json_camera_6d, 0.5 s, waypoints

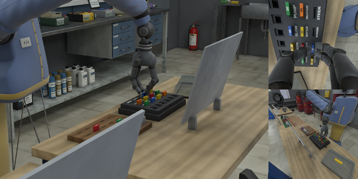R 43 -2 2006, -2 96 28, -87 -16 48, 9, tips 0 -16 176, 15 15 177, -15 15 177. Base. Camera 624, 1 -96 -27
{"arm": {"position": [0.043, -0.002, 2.006], "rotation": [-0.500, 0.233, -0.834, -0.865, -0.158, 0.476], "gripper": 0.009, "thumb": [0.000, -0.016, 0.176], "index": [0.015, 0.015, 0.177], "middle": [-0.015, 0.015, 0.177]}, "base": [0.000, 0.000, 0.000]}

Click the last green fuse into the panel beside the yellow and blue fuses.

{"arm": {"position": [-0.014, 0.030, 1.832], "rotation": [-0.501, 0.232, -0.834, -0.865, -0.156, 0.476], "gripper": 0.012, "thumb": [0.000, -0.018, 0.177], "index": [0.015, 0.016, 0.178], "middle": [-0.015, 0.017, 0.178]}, "base": [0.000, 0.000, 0.000]}
